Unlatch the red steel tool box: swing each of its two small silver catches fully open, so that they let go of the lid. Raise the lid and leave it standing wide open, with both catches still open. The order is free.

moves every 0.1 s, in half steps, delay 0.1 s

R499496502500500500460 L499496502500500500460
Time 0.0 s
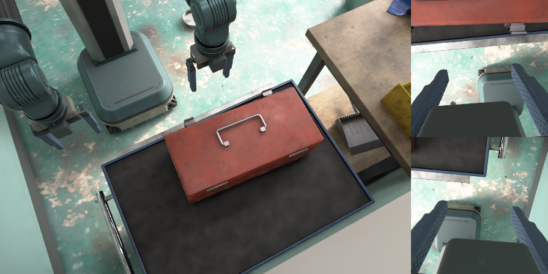C570 R429673310500600501411500454080e417610332 L506673348500600500411500455080e493610371

R513496506494500498460 L508496503494500498460
R536494513486502492460 L522494507488502493460
R557492525479504488500 L538492513480504489500
R572488532474506487500 L547488515474504487460
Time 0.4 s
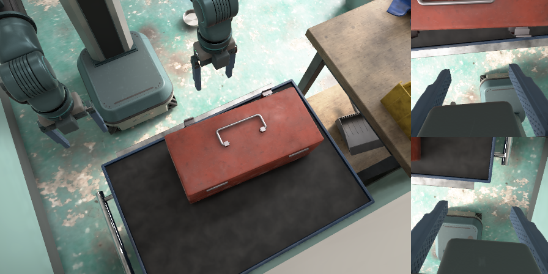C570 R434673311503600494411500455072e419610335 L509673349503600494410500456066e493610374

R579484535470504486460 L553484517471502485460
R579480535470504486460 L553480517471504485460
R578476537471504485464 L550476517470504486460
R577470538470502483500 L548470517470502486500
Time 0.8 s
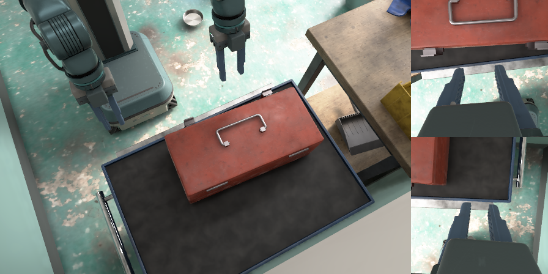C570 R452670318512595473409499458014e428610353 L521670352513595473409500458030e497610388

R576466540468502485500 L548466520470502486500
R576464543470502486500 L547462522470502486500
R575460544470502486500 L545460523470502486500
R572456545471500485500 L544456525470502486500
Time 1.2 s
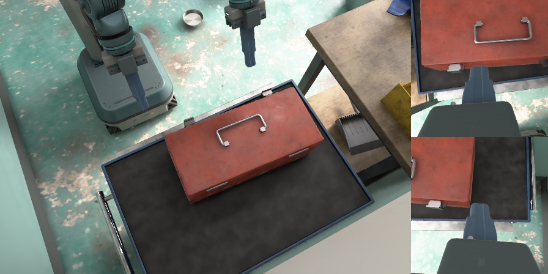C570 R469664327521585452408499460000e437610373 L532664356521585452409500459000e501610404

R569452548471500485500 L543452526470500486500
R568450549470500486500 L540450527470500486500
R558456543476500488500 L533454526476500488500
R542464534482500491500 L524464522481500492500
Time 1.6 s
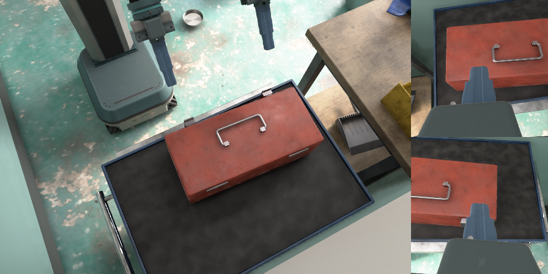C570 R484654337528570434408500460000e446610391 L541654362529570435408500460000e505610419

R523476519489500494500 L513476513488500496500
R507488508
L497494500498500499500
hold
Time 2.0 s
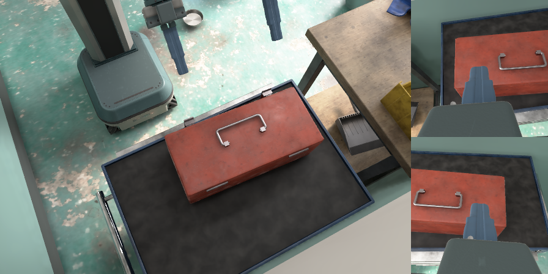C570 R489651340530564430408500460000e450610398 L544651364530564430408500460000e506610425

R496496502500500500500
hold
hold
L496496502
L495496503
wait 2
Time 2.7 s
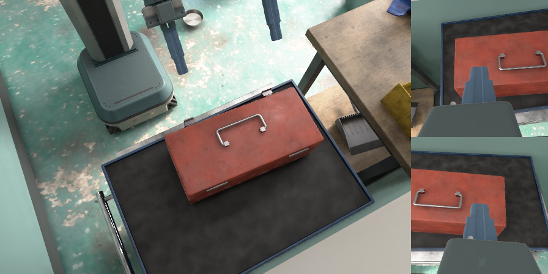C570 R489651340530564430408500460000e450610399 L544651364530564430408500460000e506610426

L497496500
hold
R499502502 L497502500
R499512502e501516498 L499512502e500516500
R499524502e500530500 L499524502e500530500
R497536500e501538498 L496536502e500538500
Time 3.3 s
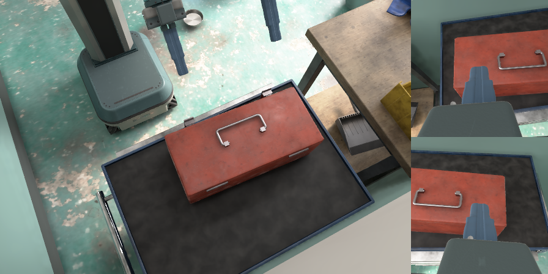C570 R489652340530564430408500460000e450612398 L544652364530564430408500460000e506612426

R497546500e501544496 L496546502e500544497
R496552502e502544494 L497552500e502544494
R496550502e502544497 L499550502e504544495
R499548502e502542497 L499546502e501542498
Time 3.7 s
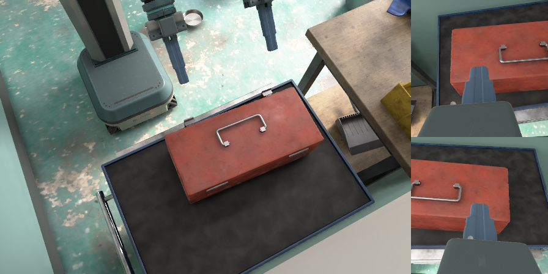C570 R489662340530565431408500460000e450621398 L544662364530565430408500460000e506621425

R499544502e501542498 L498544503e500542500
R498546503e501544498 L496546502e500544497
R496546502e500542500 L497544500e501542498
R497546500e501542498 L497546500e501542498
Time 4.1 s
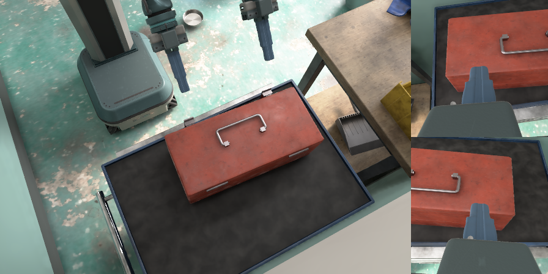C570 R489672340530566431408500460000e450631398 L544672364530565431408500460000e506631425

R497546500e501544498 L499546502e501544498
R499546502e501542498 L499544502e501542498
R499544502e500542500 L499544502e500542500
R498544503e500544500 L496544502e500544500
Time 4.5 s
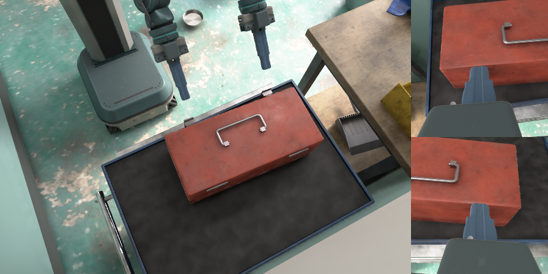C570 R489682340530566431408500460000e450641398 L544682364530565431408500460000e506641425

R496542502e500542500 L496542502e500542500
R497536500e499544502 L497536500e498544503
R499524502e499534502 L499524502e499534502
R499510502e499514502 L499510502e499514502
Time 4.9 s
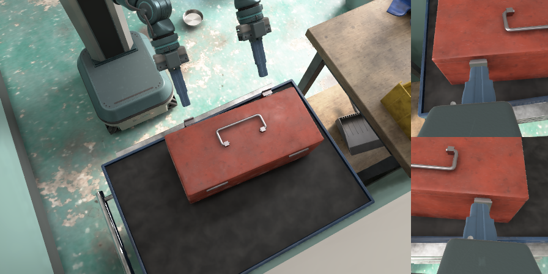C570 R489692340530565430408500460000e450651398 L544692364530564430408500460000e506651426

hold
hold
R499496476 L507496478
R503500454502500501500 L521498455
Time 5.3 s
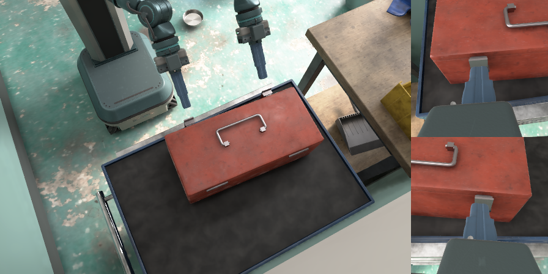C570 R489693340530564430408500460000e450653398 L544693364530564430408500460000e506653426

R509508453505500504500 L520508452506500502500
R509514466509500505500 L512516466510500503500
R505514481510500503500 L505514484510500503500
R501512493510500503500 L501512496510500503500
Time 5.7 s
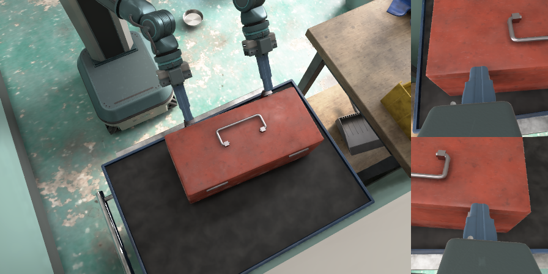C570 R491695331529568432408500460000e453653389 L548695355529568432408500460000e511653415

R496508505 L498506503
R494502511503500502500 L494500511502500501500
R489500520 L489500520503500502500
R487504526504500501500 L486504527506500502500
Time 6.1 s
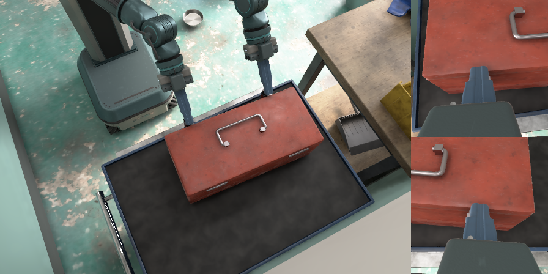C570 R491698331528571436408500460000e454653386 L548698355528571435408500460000e512653413

R486510530509500502500 L485508532508500503500
R486514530512500504500 L486512530509500505500
R488520524515500507500 L488518524515500507500
R491522518517500508500 L491522518518500507500
